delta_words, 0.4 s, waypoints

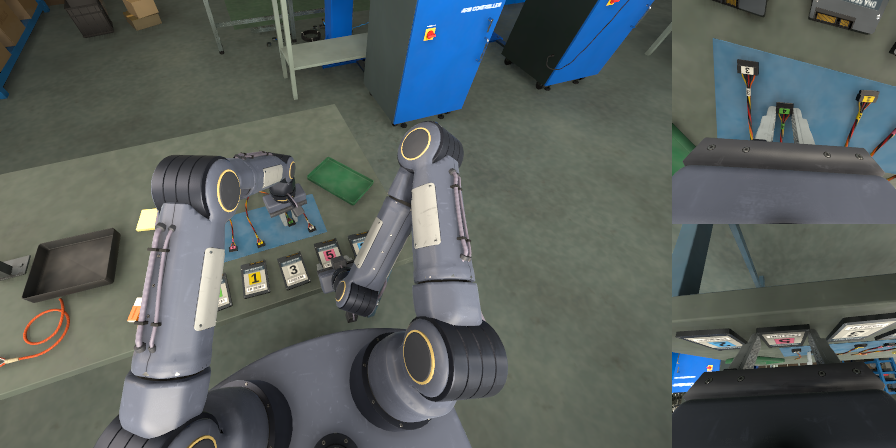R -7 726 349, -22 71 67, -95 0 -32, 69. L -143 727 501, 0 100 0, -88 0 -47, 23. Camera 744, 0 83 55, 100 0 0

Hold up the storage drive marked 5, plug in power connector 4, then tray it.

R left 35 up 111 away 43 tipaway 2 ccw 6 tipleft 1 close 10 L right 8 up 121 away 17 tipaway 2 ccw 2 tipleft 1 close 22
